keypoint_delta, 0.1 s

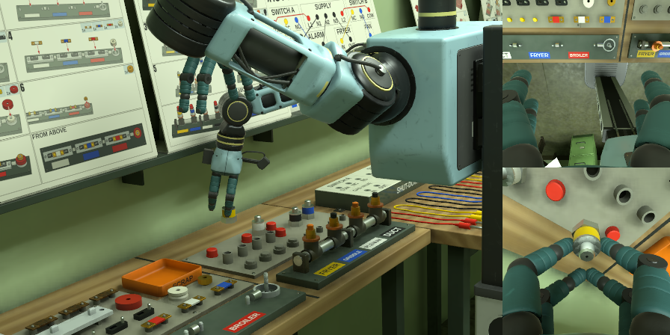R -95 500 1767, -20 98 1, -4 0 -100, 23, tips 19 -19 131, 19 20 131, -19 6 127, -19 -7 127. L -68 209 1403, 0 100 0, 60 0 80, 112, tips 19 66 131, 19 -66 131, -19 -66 131, -19 66 131. Base. Camera 597, -1 23 97, 100 5 0

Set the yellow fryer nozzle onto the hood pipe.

R526458477501500481505500511t500512496i500482494m500498499r500503499 L501500500499500500499500500 B500500500
